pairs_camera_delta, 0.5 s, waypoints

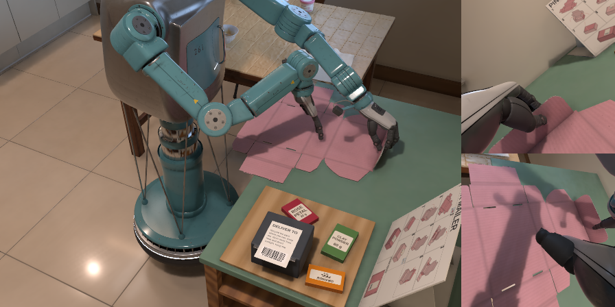R 178 -81 1465, -53 67 52, 84 35 41, 42, tips 56 91 68, 26 143 96, 4 153 102. L 441 -19 1415, 15 84 53, -87 -14 47, 0, tips 16 -43 124, 22 -55 126, 5 -55 125. Base. Camera 1780, -2 -75 -66

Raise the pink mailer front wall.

R: position x=-9 y=+14 z=+15 rotation rx=+0.2 ry=-0.4 rz=+1.4 grip=+1 thumb thumb_x=+0 thumb_y=+0 thumb_z=+0 middle middle_x=+0 middle_y=+0 middle_z=+0 | L: position x=+0 y=+0 z=+0 rotation rx=-0.2 ry=+0.1 rz=-0.1 thumb thumb_x=+3 thumb_y=-22 thumb_z=-10 index index_x=-3 index_y=+24 index_z=-12 middle middle_x=-1 middle_y=+11 middle_z=-6 | base forward=+0 left=+0 turn_left=+0.0
